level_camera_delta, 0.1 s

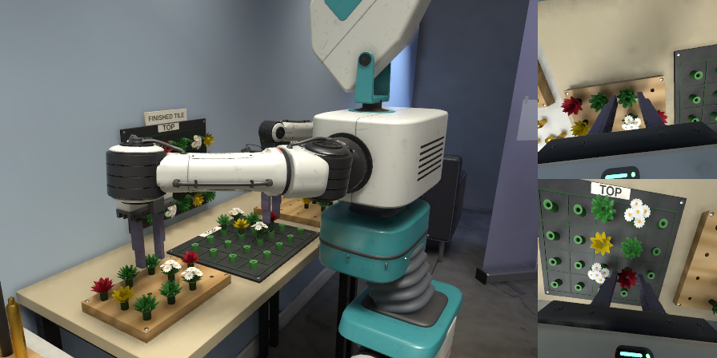R 9 414 1131, 0 100 0, 52 0 85, 45. L -282 423 866, 0 100 0, 53 0 85, 47. Base. Camera 489, 0 25 97, 100 0 0

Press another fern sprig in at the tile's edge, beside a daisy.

R500516500500500500497 L500509500500500501497
